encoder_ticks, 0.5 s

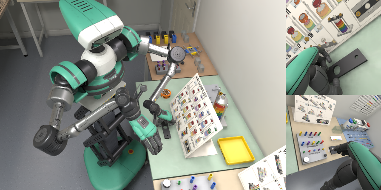R joints 82 57 -52 114 -113 97 -132, 475 -214 408, 0 0 -100, 100 0 0, 96, tips 15 -12 123, 21 106 124, 4 106 125, -13 107 122, -28 104 102. L joints 79 35 -122 115 36 -89 142, 365 148 11, -1 0 -100, -73 -69 0, 29, tips 16 -16 107, 16 -77 108, 7 -43 74, -10 -40 66, -21 -39 60. Torso joints 375. Base. Camera 751 -634 1188, -40 56 -72, 80 60 2
2977,2694,1461,3350,767,3151,545,96,15,-12,123,21,106,124,4,106,125,-13,107,122,-28,104,102,2949,2442,654,3361,2459,1039,3661,29,16,-16,107,16,-77,108,7,-43,74,-10,-40,66,-21,-39,60,375,0,0,2048

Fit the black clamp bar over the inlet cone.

2977,2694,1460,3350,767,3152,546,96,15,-12,123,21,106,124,4,106,125,-13,107,122,-28,104,102,2928,2435,648,3336,2442,1054,3666,29,16,-16,107,16,-77,108,7,-43,74,-10,-40,66,-20,-39,60,375,0,0,2048
